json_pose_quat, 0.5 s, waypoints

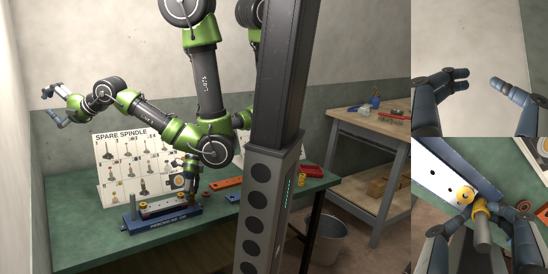R 182 28 859, 1 -2 -100, 26 -97 2, 26, tips 0 -22 145, 12 22 146, -12 21 146. L 511 356 1235, 96 29 4, 4 2 -100, 32, tips 0 25 129, 12 -24 131, -12 -24 131. Base. Camera -348 861 1489, 46 -81 -37, -86 -51 4
{"right": {"position": [0.182, 0.028, 0.859], "rotation": [0.011, 0.991, 0.130, 0.004], "gripper": 0.026, "thumb": [0.000, -0.022, 0.145], "index": [0.012, 0.022, 0.146], "middle": [-0.012, 0.021, 0.146]}, "left": {"position": [0.511, 0.356, 1.235], "rotation": [0.581, -0.556, 0.413, -0.428], "gripper": 0.032, "thumb": [0.000, 0.025, 0.129], "index": [0.012, -0.024, 0.131], "middle": [-0.012, -0.024, 0.131]}, "base": [0.000, 0.000, 0.000]}

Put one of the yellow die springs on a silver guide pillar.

{"right": {"gripper": 0.040, "thumb": [0.000, -0.030, 0.145], "index": [0.012, 0.029, 0.146], "middle": [-0.012, 0.028, 0.146]}, "left": {"gripper": 0.033, "thumb": [0.000, 0.026, 0.130], "index": [0.012, -0.025, 0.132], "middle": [-0.012, -0.025, 0.132]}}
